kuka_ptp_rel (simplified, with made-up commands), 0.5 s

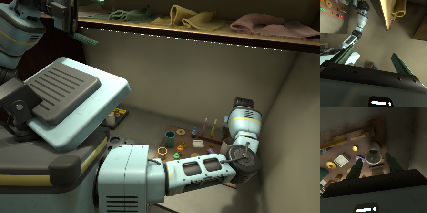R joints 93 83 -58 66 84 -97 4, 413 -699 115, 0 0 -100, -36 -93 0, 67. L joints 143 2 -44 67 -55 72 -102, 355 -129 647, -22 -92 -32, -4 -31 95, 110. Torso joints 416. Base. Camera -203 -317 734, 82 -2 -57, 0 -100 3

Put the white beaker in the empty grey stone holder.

R: PTP_REL {A1 -4.65, A2 0.18, A3 -1.52, A4 0.17, A5 2.08, A6 5.79, A7 0.24}
L: PTP_REL {A1 -0.01, A2 0.03, A3 0.00, A4 0.05, A5 0.01, A6 -0.01, A7 0.02}
